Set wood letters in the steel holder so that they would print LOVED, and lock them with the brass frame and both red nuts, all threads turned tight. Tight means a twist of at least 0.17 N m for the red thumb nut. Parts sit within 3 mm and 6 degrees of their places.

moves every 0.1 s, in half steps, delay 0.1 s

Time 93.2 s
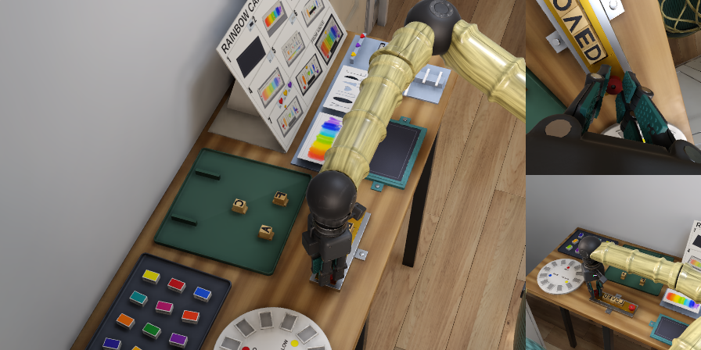C550 R522856487500600500512500401020e578795593

R498504501500606500500
R498504501501604502500e506470495
R498504501503606501500
R498502501500606500500
R498502501500606500500e506472495
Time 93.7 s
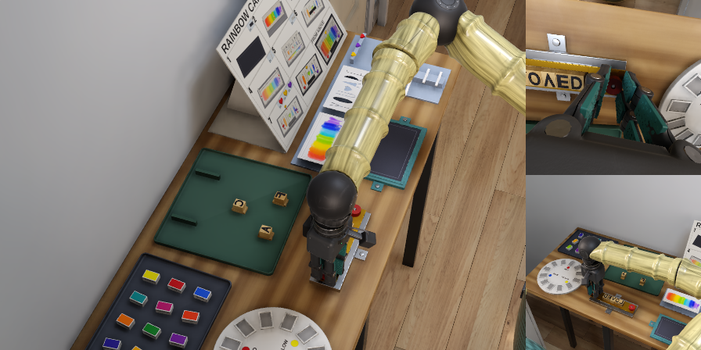C550 R522856487500600500424500434020e580786591

R498502501500606500500
R498502501500606500500
R498502501501606502500
R498502501501608502500e508464488
R498502501500606500500
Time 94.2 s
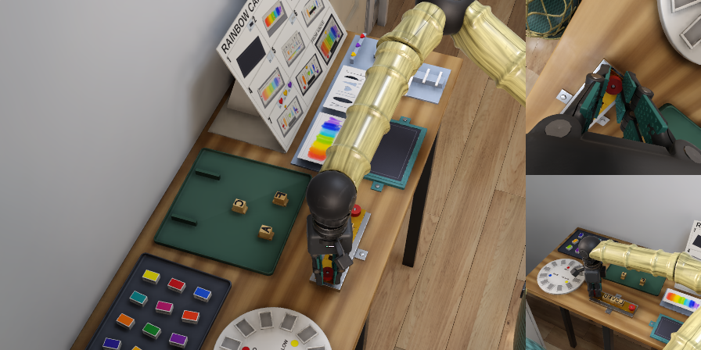C550 R522856487500600500401500517020e582777589

R498502501500606500500
R498502501502606499500
R498502501503608501500
R498502501503610501500e510456478
R498502501501612502500
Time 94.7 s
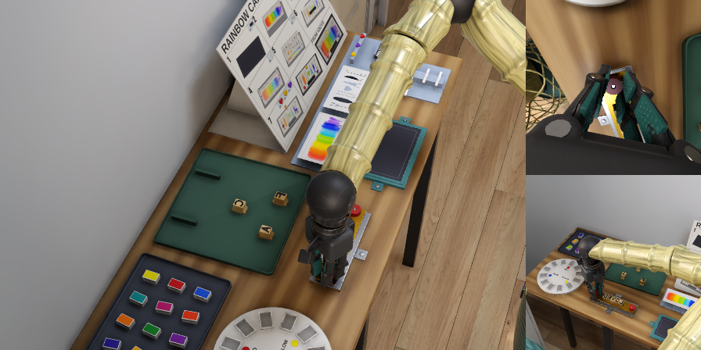C550 R522856487500600500469500595020e584766584

R498502501501612502500
R498502501501610502500
R498502501503610501500
R498502501502610499500
R498502501501612502500
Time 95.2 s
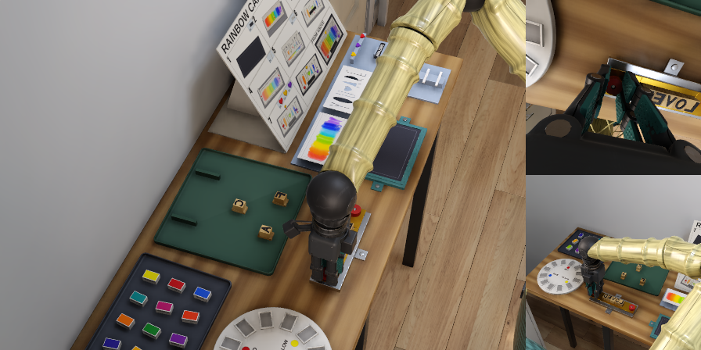C550 R522856487500600499565500576020e588752576

R498502501503614501500
R498502501503616501500
R498502501503616501500
R498502501501612502500
R499502503501572502500e511466462
